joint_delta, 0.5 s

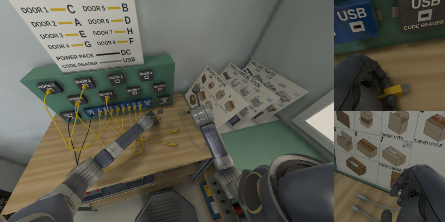R joints 35 22 -47 118 -14 -99 102, 509 -232 175, 60 28 -75, 24 -96 -16, 14, tips 17 27 106, 17 67 108, 6 43 74, -10 41 66, -22 39 60. L joints 13 41 -68 67 7 -49 85, 611 -24 1, 16 -44 -88, -96 -29 -3, 2, tips 18 -34 106, 19 -58 108, 7 -44 71, -10 -40 63, -21 -40 57. Torso joints 608. Base. Head -9 48. Camera 112 -13 648, 66 -11 -74, -16 -99 0

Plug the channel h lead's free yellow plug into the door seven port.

R500500500500500500500501t500500500m500500500r500500500l500500499 L525520531561574430505499t502478487i504520486m500500494r500499495l500500496 B500500500 E499500
